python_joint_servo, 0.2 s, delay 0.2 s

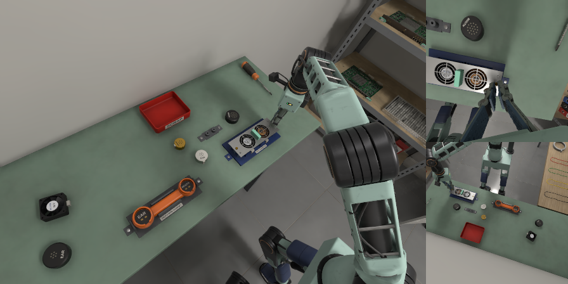R joints -8 43 -60 89 -142 -71 -79, 485 -275 56, 1 0 -100, 35 -94 1, 8. Torso joints 253. Base. Camera 366 335 722, 27 -47 -84, -71 -68 15
arm.servo_j([-0.138, 0.743, -1.053, 1.548, -2.470, -1.240, -1.378])
arm.gripper.move(0.008)
torso.move(0.253)
base.move(0.000, 0.000, 0.000)

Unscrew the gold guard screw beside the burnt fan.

arm.servo_j([-0.086, 0.699, -0.958, 1.541, -2.539, -1.213, -1.752])
arm.gripper.move(0.000)
